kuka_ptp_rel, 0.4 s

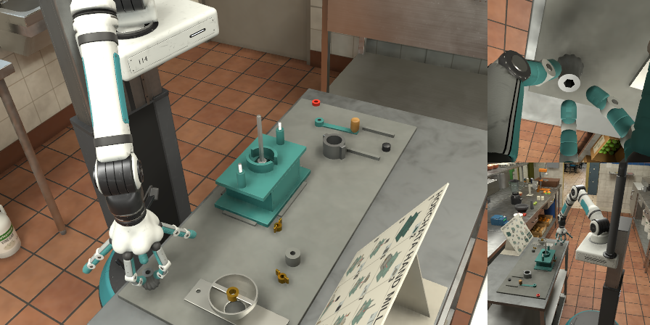R joints 39 53 91 0 36 -15, 506 -363 62, 0 0 -100, 91 -42 0, 37, tips 0 -26 147, 111 -36 131, 16 22 146, -16 22 147, -112 -37 129. Torso joints 853. Base. Camera 1179 -685 883, -57 53 -63, 72 69 -8

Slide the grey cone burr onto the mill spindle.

PTP_REL {A1 0.00, A2 1.26, A3 -0.49, A4 0.02, A5 -0.77, A6 -0.30}
GRIP(23.2)
SET_thumb({thumb_x 0.0, thumb_y 6.1, thumb_z 0.0})
SET_middle({middle_x -3.6, middle_y -3.4, middle_z 0.1})
SET_ring({ring_x 3.3, ring_y -4.5, ring_z 0.1})
